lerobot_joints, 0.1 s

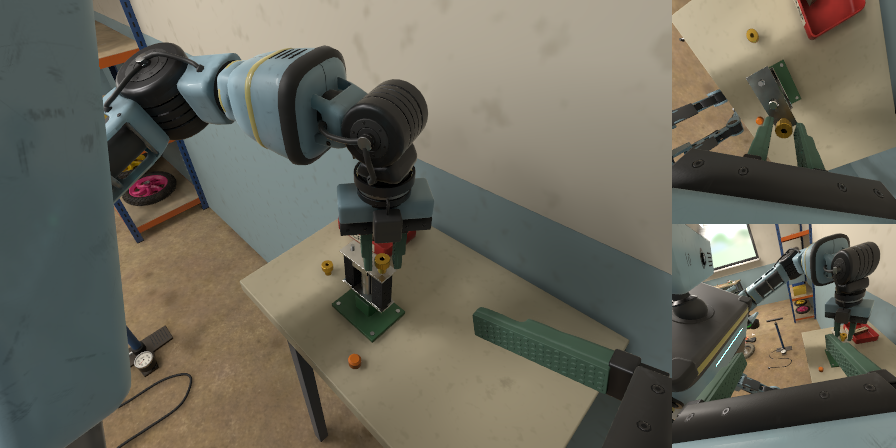R joints 88 33 -10 114 -55 88 -19, 389 -139 325, -20 94 -29, 98 21 0, 110. L joints 143 22 -101 89 -69 89 123, 527 85 154, 0 0 -100, 86 -52 0, 30. Torso joints 366. Base. Camera 303 -190 541, 37 65 -67, 84 -54 -7
{"right_j1.pos": 87.7, "right_j2.pos": 33.3, "right_j3.pos": -10.0, "right_j4.pos": 114.4, "right_j5.pos": -55.4, "right_j6.pos": 88.5, "right_j7.pos": -19.0, "right_grip.pos": 100, "left_j1.pos": 142.9, "left_j2.pos": 22.0, "left_j3.pos": -100.6, "left_j4.pos": 88.6, "left_j5.pos": -69.2, "left_j6.pos": 89.1, "left_j7.pos": 123.2, "left_grip.pos": 27, "t1.pos": 366.0, "forward.pos": 0.0, "left.pos": 0.0, "turn_left.pos": 0.0}

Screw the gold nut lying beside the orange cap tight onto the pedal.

{"right_j1.pos": 87.8, "right_j2.pos": 33.3, "right_j3.pos": -9.9, "right_j4.pos": 114.4, "right_j5.pos": -55.4, "right_j6.pos": 88.5, "right_j7.pos": -19.1, "right_grip.pos": 100, "left_j1.pos": 144.3, "left_j2.pos": 21.8, "left_j3.pos": -102.5, "left_j4.pos": 88.8, "left_j5.pos": -67.9, "left_j6.pos": 87.7, "left_j7.pos": 145.4, "left_grip.pos": 27, "t1.pos": 365.9, "forward.pos": 0.0, "left.pos": 0.0, "turn_left.pos": 0.0}
